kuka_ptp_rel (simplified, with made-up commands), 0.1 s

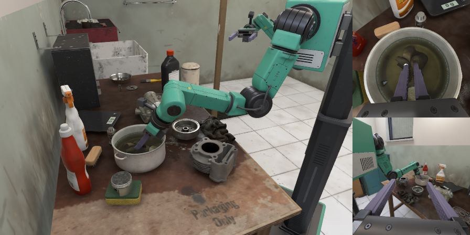R joints 2 27 15 127 122 -93 134, 344 -78 322, -13 99 -7, 99 13 -5, 80. L joints 9 12 45 93 19 -77 151, 415 548 50, 55 16 -82, 27 -96 0, 10. Torso joints 763. Camera -88 1009 539, 52 -70 -49, -81 -59 -1

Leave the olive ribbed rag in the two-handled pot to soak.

L: GRIP(5.7)
